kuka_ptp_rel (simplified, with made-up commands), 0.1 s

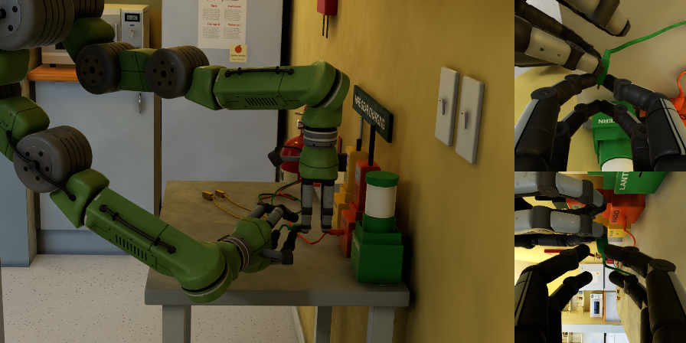R joints 26 -36 80 24 124 -97 96, 511 -130 98, 59 81 2, 3 0 -100, 15, tips 19 -19 146, 18 12 143, -18 18 146, -18 -18 146. L joints -34 41 40 16 41 -120 -21, 569 -134 105, 0 0 -100, 10 99 0, 3, tips 17 9 145, 18 -10 146, -18 -3 145, -18 6 145. Torso joints 737. Base. Camera 353 -1448 552, 8 96 -26, 100 -7 3

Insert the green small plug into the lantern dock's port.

R: GRIP(27.3)
R: SET_index({index_x 0.0, index_y 1.8, index_z 0.2})
L: PTP_REL {A1 0.00, A2 0.04, A3 -0.05, A4 -0.01, A5 -0.01, A6 0.02, A7 -0.01}
L: GRIP(0.4)
